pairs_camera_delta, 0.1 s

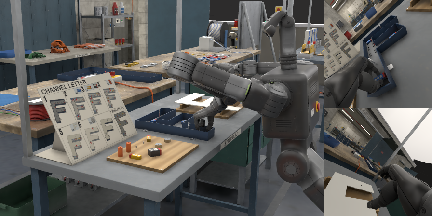R 287 -155 2190, -43 62 66, -50 -77 39, 86, tips 15 -4 124, 21 98 125, 4 97 125, -12 98 122, -28 98 106. L 177 107 1785, -5 96 29, 88 18 -44, 4, tips 15 -35 124, 15 -62 125, 7 -45 63, -10 -43 56, -22 -42 51. Base. Camera 566, 1 -97 -25

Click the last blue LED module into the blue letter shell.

R: position x=+0 y=+1 z=+0 grip=+1 thumb thumb_x=+0 thumb_y=+0 thumb_z=+0 index index_x=+0 index_y=+0 index_z=+0 middle middle_x=+0 middle_y=+0 middle_z=+0 ring ring_x=+0 ring_y=+0 ring_z=+0 little little_x=+0 little_y=+0 little_z=+0 | L: position x=+0 y=-3 z=-1 rotation rx=+0.1 ry=+0.0 rz=+0.1 grip=-2 thumb thumb_x=+1 thumb_y=-2 thumb_z=-1 index index_x=+0 index_y=+0 index_z=+0 middle middle_x=+0 middle_y=+0 middle_z=+0 ring ring_x=+0 ring_y=+0 ring_z=+0 little little_x=+1 little_y=+0 little_z=+1 | base forward=+0 left=+0 turn_left=+0.0
